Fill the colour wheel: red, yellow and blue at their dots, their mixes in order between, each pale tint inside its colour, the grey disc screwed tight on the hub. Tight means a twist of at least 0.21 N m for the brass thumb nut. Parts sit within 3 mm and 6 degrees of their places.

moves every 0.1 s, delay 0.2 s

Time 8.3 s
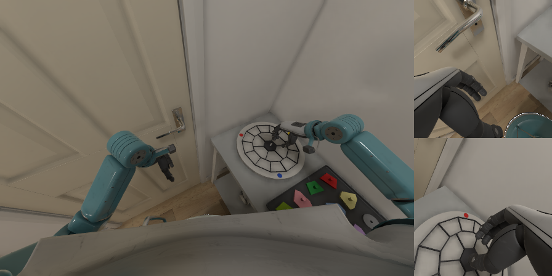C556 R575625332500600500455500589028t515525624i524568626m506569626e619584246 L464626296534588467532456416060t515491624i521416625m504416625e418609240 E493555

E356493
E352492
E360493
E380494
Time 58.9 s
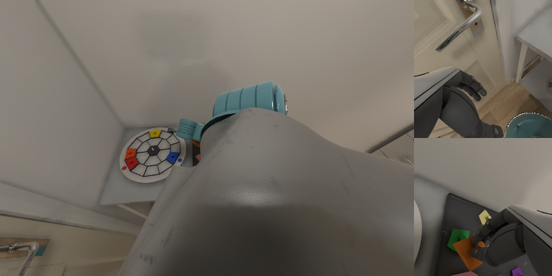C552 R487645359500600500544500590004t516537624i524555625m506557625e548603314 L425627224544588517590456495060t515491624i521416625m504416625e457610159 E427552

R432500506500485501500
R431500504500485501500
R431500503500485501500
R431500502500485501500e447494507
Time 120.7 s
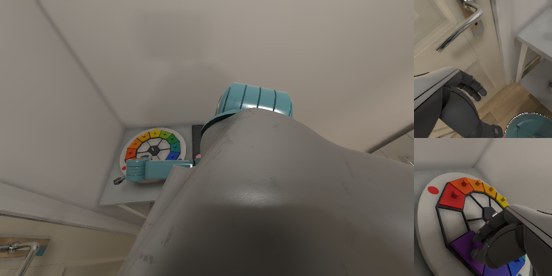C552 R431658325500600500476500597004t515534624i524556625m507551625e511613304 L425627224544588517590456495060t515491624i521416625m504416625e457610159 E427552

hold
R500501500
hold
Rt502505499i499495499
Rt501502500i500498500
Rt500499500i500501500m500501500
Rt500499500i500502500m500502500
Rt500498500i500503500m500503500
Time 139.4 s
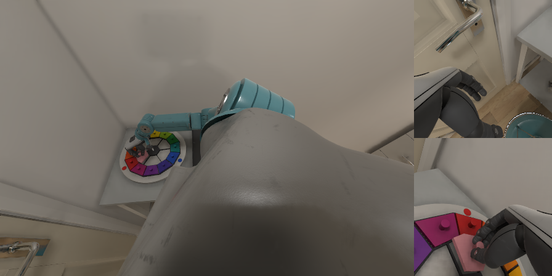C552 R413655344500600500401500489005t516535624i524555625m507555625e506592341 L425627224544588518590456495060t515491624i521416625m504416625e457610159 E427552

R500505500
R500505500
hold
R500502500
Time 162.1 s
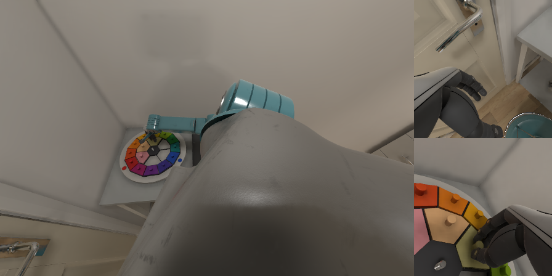C552 R423659371500600500433500574008t515535624i524559625m506555625e510597337 L425627224544588518590456495060t515491624i521416625m504416625e457610159 E427552

Ri500501500
Rt500497500
Rt500497500
R500498500t500495500i500502500m500504500
R501489500t500491500i500507500m500509500
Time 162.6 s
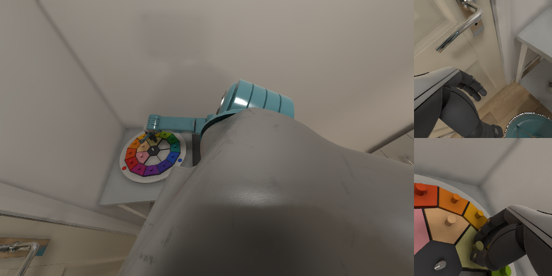C552 R423659371500600500433500574014t515531624i524561625m506559625e510597337 L425627224544588518590456495060t515491624i521416625m504416625e457610159 E427552

R506478502t501495500
R521474508t501498500
R537477513
R549486518500501500500t500501500
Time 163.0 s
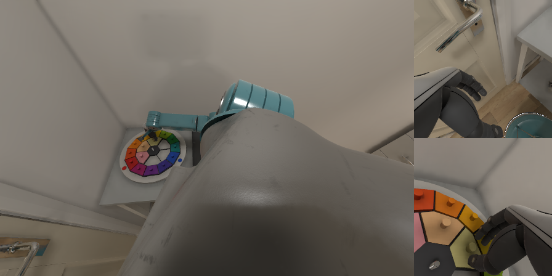C552 R427651372500600500433500574029t515524624i524568625m506568625e516594340 L425627224544588518590456495060t515491624i521416625m504416625e457610159 E427552

R556494522500502500500
R559499524499502499500
R560500524499502499500
R560500523500502500500
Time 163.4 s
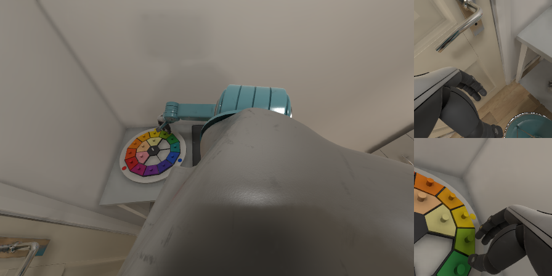C552 R447647379499600500434499575028t515525624i524568625m506568625e531588344 L425627224544588518590456495060t515491624i521416625m504416625e457610159 E427552

R560500521500502500500
R561501520500503499500
R562501518500503499500
R563501516
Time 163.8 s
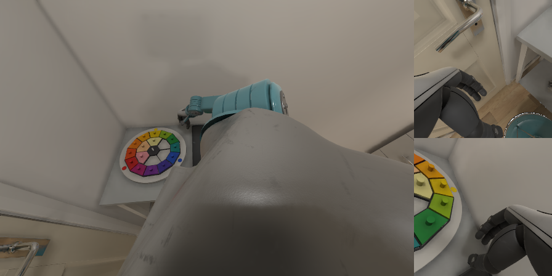C552 R472647389499600500436500577028t515525624i524568626m506568625e550575345 L425627224544588518590456495060t515491624i521416625m504416625e457610159 E427552

R564501514500502499500e532489479
R564501511500503499500e531500470
R564501508e528507465
R565501506500502499500e524508464
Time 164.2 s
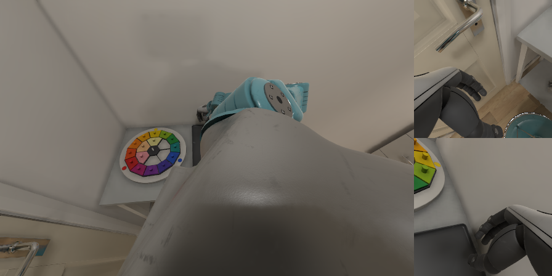C552 R502647395500600500439500580028t515525624i524568625m506568625e568568335 L425627224544588518590456495060t515491624i521416625m504416625e457610159 E427552

R565501504500502500500e519511464
R565501503500502500500e514516464
R564500501500502499500e507522465
R563500500500502499500e501524469
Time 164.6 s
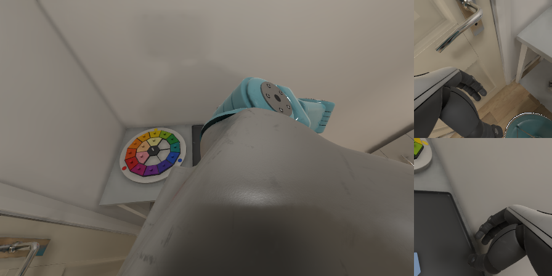C552 R526647397499600500442500581028t515525624i524568625m506568625e575571324 L425627224544588518590456495060t515491624i521416625m504416625e457610159 E427552

R563502499500502499500e499516479
R559506500e500505491
R551509501
R536516502
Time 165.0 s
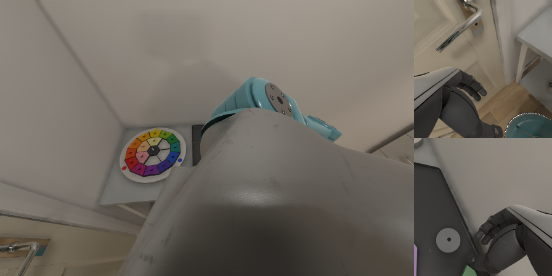C552 R553648397500600499444500583028t515525624i524568626m506568625e576579311 L425627224544588518590456495060t515491624i521416625m504416625e457610159 E427552

R520519502501501500500
R508513502
R502505501500500499500
R500500500
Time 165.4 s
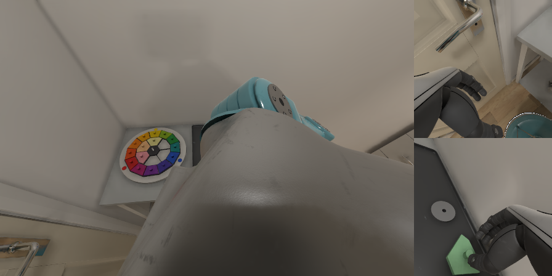C552 R566654397499600500445499584028t515525624i524568626m506568625e574581312 L425627224544588518590456495060t515491624i521416625m504416625e457610159 E427552

hold
R500502500
R500510500
R500518500t500503500i500496500m500496500
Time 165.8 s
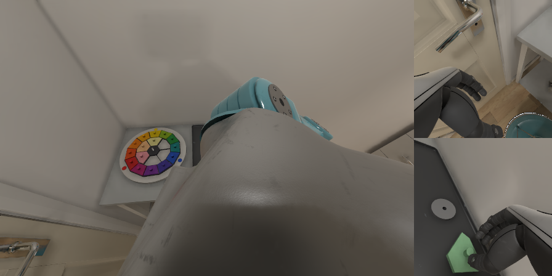C552 R566655398500600500445500583028t515525624i524568626m506568625e573582313 L425627224544588518590456495060t515491624i521416625m504416625e457610159 E427552

R500520500t500505500i500495500m500495500
R500516500i500495500m500495500
R500508500t500504500i500494500m500495500
Rt500504500i500494500m500495500
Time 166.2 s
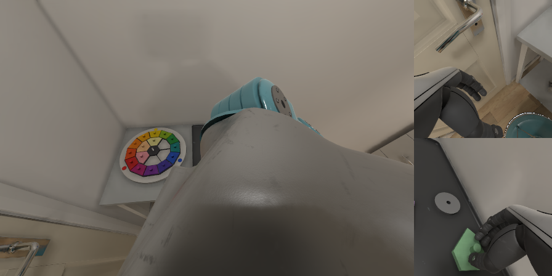C552 R566662397500600500445500583020t515529624i524564626m506564626e569585315 L425627224544588518590456495060t515491624i521416625m504416625e457610159 E427552

R500500500i500494500m500495500
Rt500504500i500494500m500494500
Rt500504500i500494500m500494500
Rt500504500i500494499m500494499
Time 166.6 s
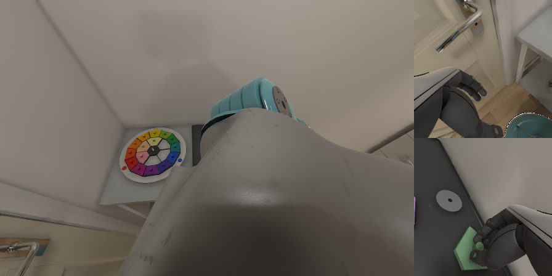C552 R566663398500600500445500583011t515532624i524558626m506559626e569586316 L425627224544588518590456495060t515491624i521416625m504416625e457610159 E427552

Rt500501500i500498499m500499499
Rt500506498i499497498m500498498
Rt501510497i499496499m500497498
R500498500t501511496i498495498m500495498
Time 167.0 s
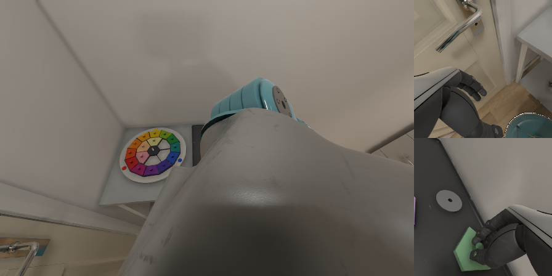C552 R566663398500600500445500583007t515533625i524554625m506555625e569586315 L425627224544588518590456495060t515491624i521416625m504416625e457610159 E427552

R500490500t501510497
R499480500t501510497i498494498
R494469498500501500500
R485464495500502500500
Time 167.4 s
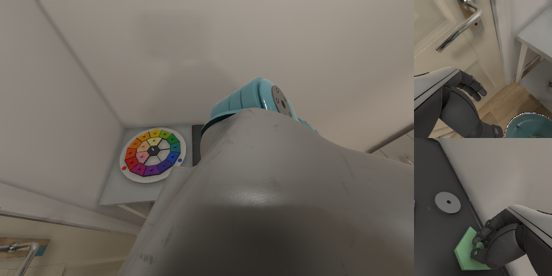C552 R566660398500600500445500583005t516535624i524554625m506555625e570585315 L425627224544588517590456495060t515491624i521416625m504416625e457610159 E427552

R467468491500506500500e512495478
R451478487500510500500e499513475
R441488485500513501500e489524478
R438496484500514501500e482528483
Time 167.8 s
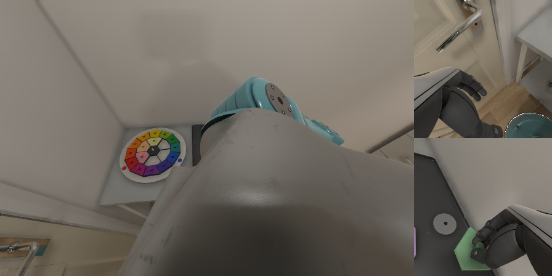C552 R556647395501600500450501587005t516535624i524554626m506555625e577580308 L425627224544588517590456495060t515491624i521416625m504416625e457610159 E427552

R438500484500515500500e476531489
R438500484500515500500e472530494
R438499484500515501500e466531497
R438499484500515501500
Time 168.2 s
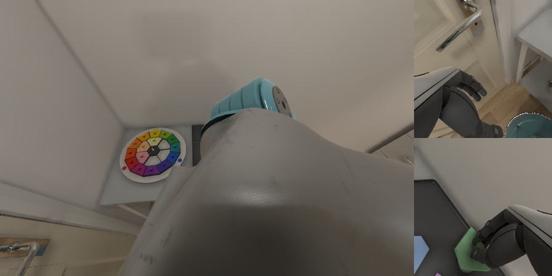C552 R530645388501600500469500595005t516535624i524553626m506555625e570591300 L425627224544588517590456495060t515491624i521416625m504416625e457610159 E427552

R438500484500515500500
R438500484500515500500e455524507
R438500484500515500500e457518511
R439500484500514500500e450516510
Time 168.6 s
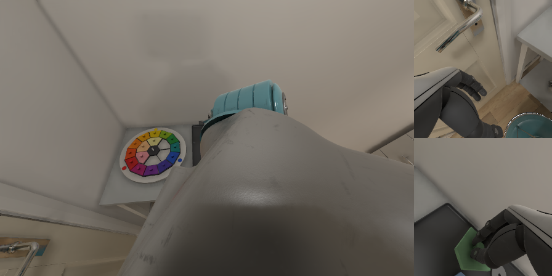C552 R504645381500600500490500600005t516535624i524553626m506555625e553605299 L425627224544588517590456495060t515491624i521416625m504416625e457610159 E427552

R438500484500514500500e446513509
R437500483499515500500e448507515
R438499484500515499500e447503516
R439500484500514500500e444500512
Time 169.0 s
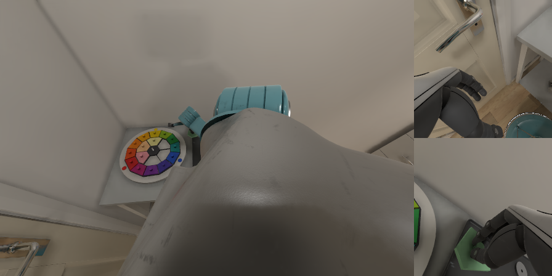C552 R478645374499600500512500599005t516535624i524553626m506555625e533612303 L425627224544588517590456495060t515491624i521416625m504416625e457610159 E427552

R439502484500514500500e444496510
R442504484500513500500e444493506
R451511487500509500500
R463519490499505501500
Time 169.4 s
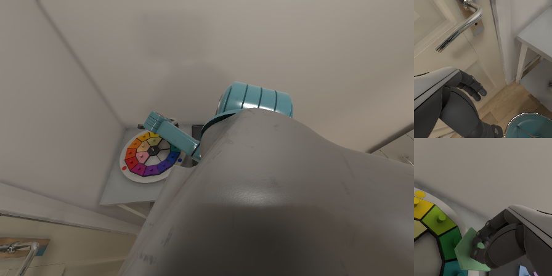C552 R452645368500600500533500594005t516535624i524553626m506555625e509612308 L425627224544588517590456495060t515491624i521416625m504416625e457610159 E427552

R480523494
R492520498
R499512499
R500504500t499510497i499496498m499495497
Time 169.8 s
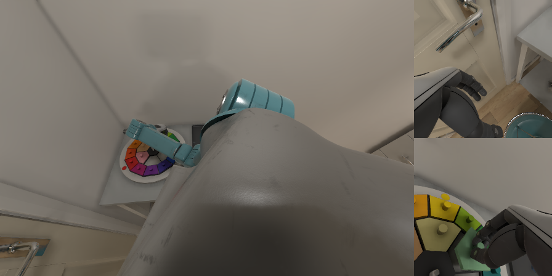C552 R439654364500600499540500592005t516535624i524553626m506555625e494609307 L425627224544588517590456495060t515491624i521416625m504416625e457610159 E427552

hold
hold
R500503502501495500500e508500507
R500507503501491500500e514500513
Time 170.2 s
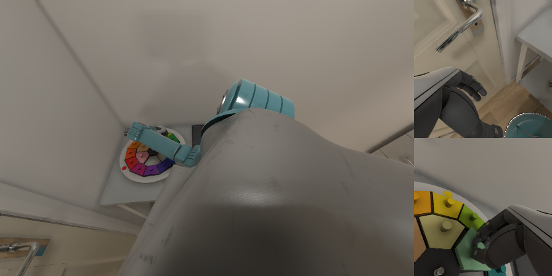C552 R438655364500600499539501592004t515535624i524553625m506555625e494609307 L425627224544588518590456495060t515491624i521416625m504416625e457610159 E427552

R500508502500493500500e511500510
R500507500
R500506500
R500506500
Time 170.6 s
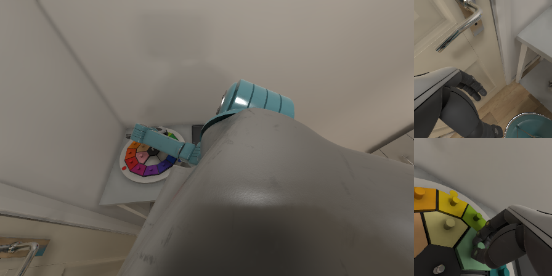C552 R438657365500600500531500595004t515535624i524553625m506555625e497609310 L425627224544588517590456495060t515491624i521416625m504416625e457610159 E427552

hold
hold
hold
R501502500t500508498i500497499m500496499
Rt500503500i500499500m500499500
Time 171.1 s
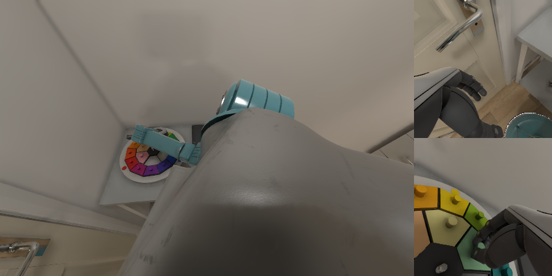C552 R438659365499600500531500595004t515535624i524553625m506555625e498609310 L425627224544588518590456495060t515491624i521416625m504416625e457610160 E427552

Rt500499500i500501500m500501500
Rt500498500i499502500
Rt500498500i500502500m500502500
Rt500497500i500503500m500503500
Rt500497500i500503500m500503500
Rt500496500i500503500m500503500
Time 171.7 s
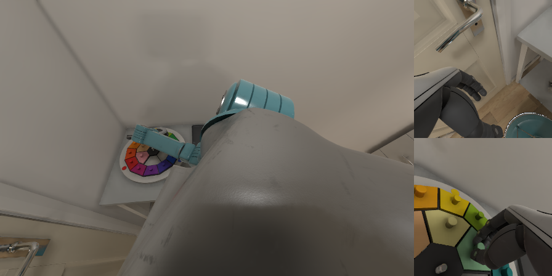C552 R438659365499600500531500595008t515533624i524555625m506557625e498609310 L425627224544588518590456495060t515491624i521416625m504416625e457610160 E427552

Ri500503500
Rt500496500m500501500
R500500500t500494500i500506500m500504500
R501489500t499489500i500513500m500510500
R505478500t499489500i500513500
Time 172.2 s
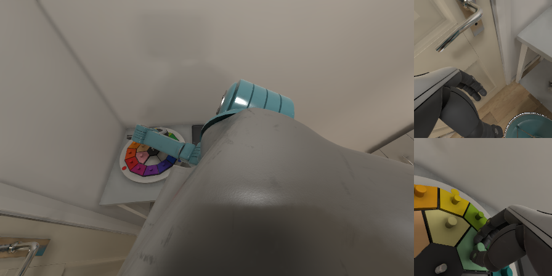C552 R438659365499600500531500595013t515531624i523558625m506560625e498609310 L425627224544588518590456495060t515491624i521416625m504416625e457610159 E427552

R520473501t500497501i500506501m501505501
R538476502t500503501
R553485504500499499500i500498500
R561493505
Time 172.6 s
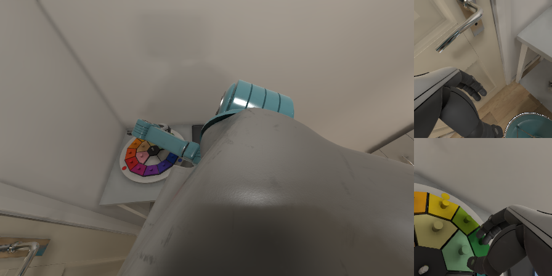C552 R444650365499600500531500595033t515521624i523570625m506569625e501610311 L425627224544588518590456495060t515491624i521416625m504416625e457610159 E427552

R564498505t500501500e559500496
R565500505e560495494
R565501504500499500500
R565500504
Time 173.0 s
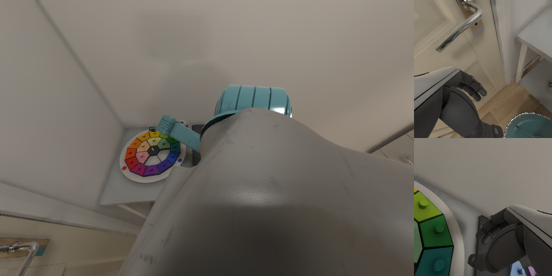C552 R473647367500600500530500595028t515525625i523568625m507568626e529611308 L425627224544588518590456495060t515491624i521416625m504416625e457610159 E427552

R565500504
R564501505e550480483
R560504505
R553507504500499499500
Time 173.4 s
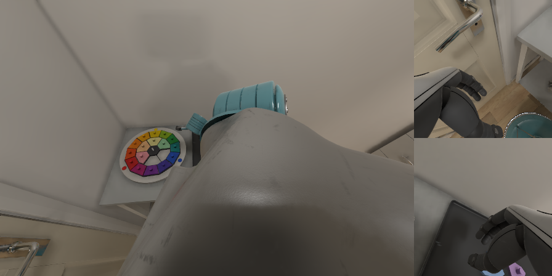C552 R497647369499600500529500596028t515525625i523568625m507568626e547607303 L425627224544588518590456495060t515491624i521416625m504416625e457610159 E427552

R538515502
R522520501
R509515500
R503506500
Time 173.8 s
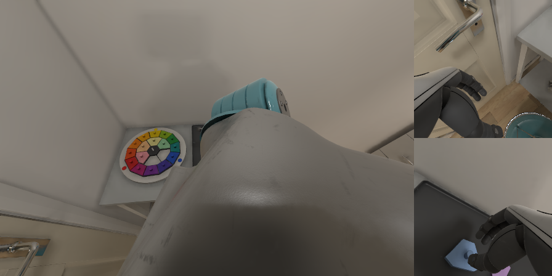C552 R517652370500600500528500596028t515525625i523568625m507568626e562599296 L425627224544588518590456495060t515491624i521416625m504416625e457610159 E427552

hold
hold
R500509500
R500518500t500504500i500499501m500496500
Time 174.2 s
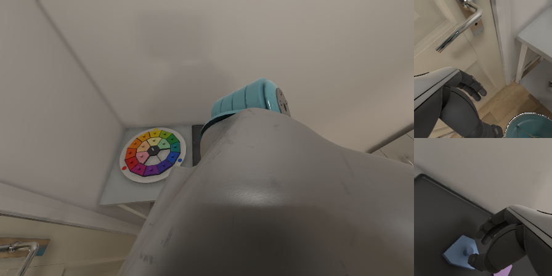C552 R518654370500600500528500596028t515525625i523568625m507568626e563599294 L425627224544588518590456495060t515491624i521416625m504416625e457610159 E427552

R499520499t500506500i500496501m500494500e497502500
R499516500i500496500m500494499e501499505
R500509500t500505500i500493500m500494500e503498505
Rt500505500i500493500m500494500
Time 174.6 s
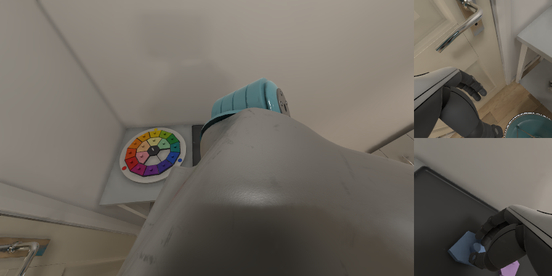C552 R518661370500600500528500596021t515529625i523566626m507564626e561600294 L425627224544588518590456495060t515491624i521416625m504416625e457610159 E427552

R500500500t500505500i500494500m500495500
Rt500505500i500493500m500494500
Rt500505500i500493500m500494500
Rt500502499i500498499m500499499
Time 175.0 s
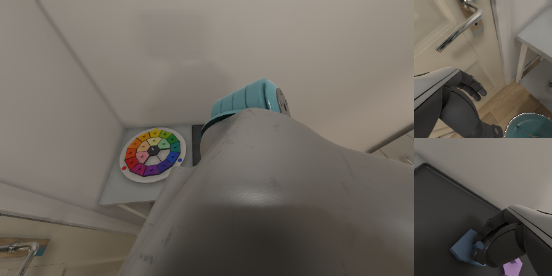C552 R518662370500600500528500596008t515534625i524559626m507557626e562599295 L425627224544588518590456495060t515491624i521416625m504416625e457610159 E427552

Rt501507497i499498498m500498498
Rt501511496i499497497m499497497
Rt501512496i499495498m499496498
R500498500i499494498
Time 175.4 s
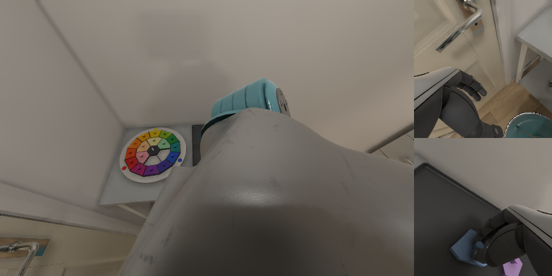C552 R518662370500600500528500596006t515535624i524558626m507556625e562599295 L425627224544588518590456495060t515491624i521416625m504416625e457610159 E427552

R500491500m500496498
R499481499t501509497
R494469498500498500500
R486463496500494500500
